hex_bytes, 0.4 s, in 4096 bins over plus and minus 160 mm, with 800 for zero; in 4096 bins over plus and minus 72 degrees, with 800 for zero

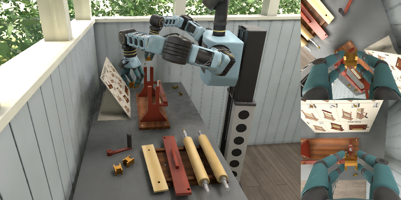R -12 406 1476, -23 97 -2, -8 0 100, 23, tips 19 -20 130, 19 20 131, -19 20 131, -19 -20 130. L -82 427 1076, 8 100 1, -87 6 49, 23, tips 19 19 130, 19 -20 130, -19 -20 131, -19 19 130. Base. Camera 705, 0 44 90, 100 0 0

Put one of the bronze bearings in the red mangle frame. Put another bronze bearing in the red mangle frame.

7FE7FF809800800800ECF8008008008008008008008008008007F280755370372C83F7ACAF2ECD800800800800800800800800800800800800800800800
